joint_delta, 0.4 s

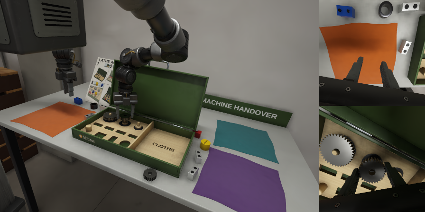R joints 61 20 -98 86 -69 -26 123, 449 -145 65, 0 0 -100, 51 -86 0, 60. L joints 62 25 -87 96 -84 -26 135, 453 172 131, 0 0 -100, -41 -91 0, 41. Torso joints 944. Base. Camera -266 -445 491, 89 16 -42, 22 -97 10

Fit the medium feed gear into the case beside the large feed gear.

R494499498491508497491492 B500500500
